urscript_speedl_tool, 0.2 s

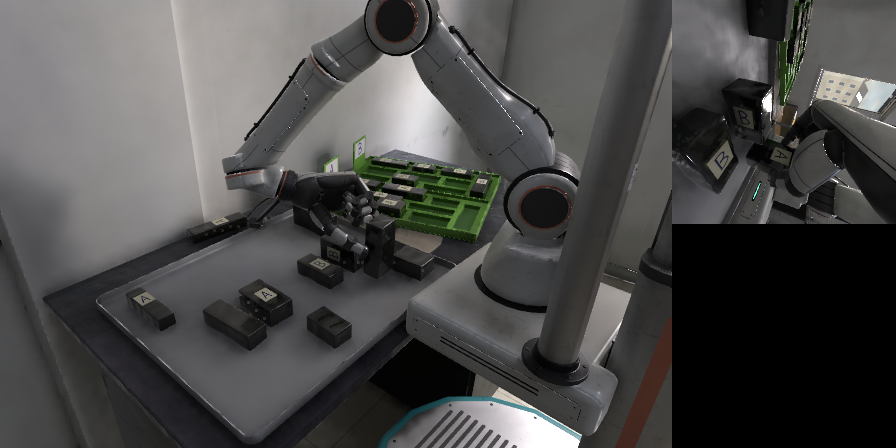R 72 479 841, 68 47 -56, 64 0 77, 30, tips 22 30 177, 21 101 178, 9 62 96, -14 58 85, -30 57 77. Camera 573, 0 46 89, 100 0 0

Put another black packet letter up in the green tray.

speedl(in_tool([-0.119, 0.018, -0.083, -0.08, 0.68, -0.08]), a=5)
rq_move(227)
set_thumb([-0.004, -0.026, 0.010])
set_index([-0.002, 0.025, 0.009])
set_middle([0.000, 0.000, -0.011])
set_ring([-0.004, 0.002, -0.011])
set_little([0.001, 0.000, -0.005])
